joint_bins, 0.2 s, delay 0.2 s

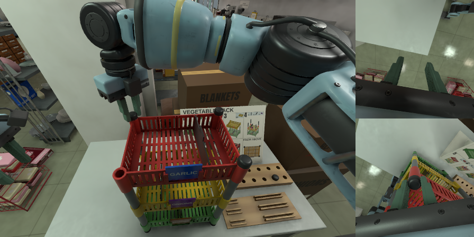R joints 129 -4 -93 66 111 -95 27, 481 75 414, 0 0 -100, 68 -73 0, 25. L joints 145 70 -115 120 -74 93 136, 383 347 354, -1 0 -100, -100 4 1, 45. Torso joints 470. Base. Head -7 40. Camera 155 -11 659, 76 -10 -64, -13 -99 0

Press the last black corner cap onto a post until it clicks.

128 128 128 127 128 128 128 107 128 128 128 128 128 128 128 105 128 128 128 128 128 128
